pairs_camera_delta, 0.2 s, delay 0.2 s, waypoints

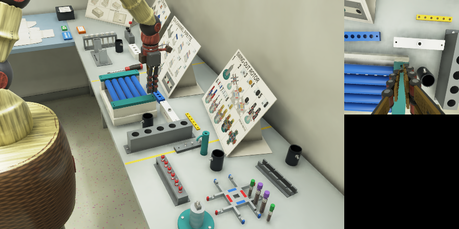R -90 -117 1406, -3 81 58, 47 52 -71, 8. Base. Camera 886, 3 -81 -59

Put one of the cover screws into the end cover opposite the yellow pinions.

position x=+0 y=+7 z=+5 rotation rx=+1.1 ry=-0.3 rz=+1.3 grip=-2 | base forward=+0 left=-1 turn_left=+0.0
